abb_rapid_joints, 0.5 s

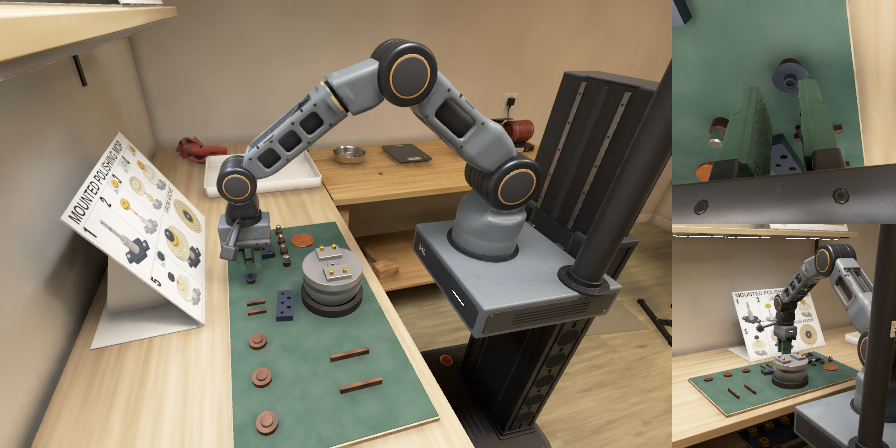R joints 4 44 84 0 53 -89, 586 -32 69, -1 0 -100, 100 -9 -1, 22. Torso joints 532. Base. Camera 552 580 526, -20 -83 -52, -97 22 2
MoveAbsJ [3.5,43.9,84.4,0.2,52.5,-88.6], vmax, fine, tool0;
g_MoveTo 21.8;
Set_torso [532.1];
Set_base [0.0,0.0,0.0];

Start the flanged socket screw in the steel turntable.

MoveAbsJ [3.6,45.5,83.6,0.0,51.7,-90.5], vmax, fine, tool0;
Set_base [0.1,0.0,0.0];
